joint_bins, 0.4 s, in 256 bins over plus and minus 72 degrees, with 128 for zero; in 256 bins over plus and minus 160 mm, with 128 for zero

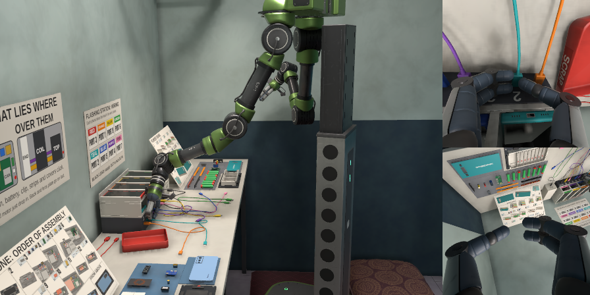R joints 56 3 131 27 -95 -136, 420 -453 418, 57 46 -68, -40 88 26, 19, tips 0 -19 130, 12 17 131, -12 18 130. L joints 23 21 48 -52 -65 -67, 526 508 38, 16 17 -97, -35 93 11, 7, tips 0 12 129, 12 -12 131, -12 -12 131. Torso joints 801. Base. Camera -522 1917 735, 44 -87 -23, -89 -45 -3

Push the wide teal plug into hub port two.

128 128 128 128 128 128 39 128 128 128 128 128 128 128 128 128 128 128 128 128 128 128 51 128 134 128 128 122 128 128 120 128 128 128 128 128
